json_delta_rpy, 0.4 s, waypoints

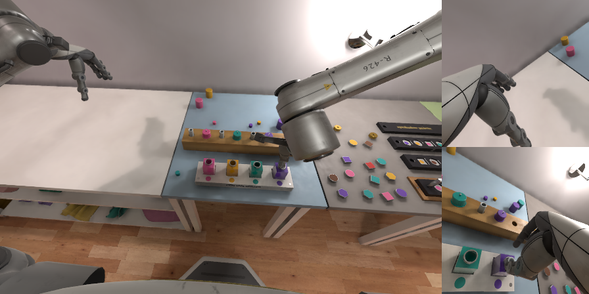R 460 -159 106, 0 0 -100, 94 -35 0, 19, tips 15 26 134, 16 76 136, 7 46 73, -12 45 66. L 608 441 235, 0 0 -100, -100 0 0, 104, tips 9 10 133, 25 -112 135, 6 -113 135, -11 -113 131. Base. Camera 131 7 538, 64 5 -77, 7 -100 0

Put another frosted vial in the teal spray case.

{"right": {"position": {"x": 80.2, "y": 51.5, "z": 5.4}, "rotation": {"roll": 0.3, "pitch": 0.0, "yaw": 6.0}, "grip": 0.20, "thumb": {"thumb_x": -0.5, "thumb_y": -1.7, "thumb_z": 0.0}, "index": {"index_x": -0.1, "index_y": 0.6, "index_z": 0.0}, "middle": {"middle_x": 0.0, "middle_y": 0.7, "middle_z": 6.1}, "ring": {"ring_x": 1.0, "ring_y": -2.0, "ring_z": 5.3}}, "left": {"position": {"x": 0.4, "y": 0.4, "z": -0.4}}, "base": {"forward": -0.1, "left": -0.1, "turn_left": 0.0}}
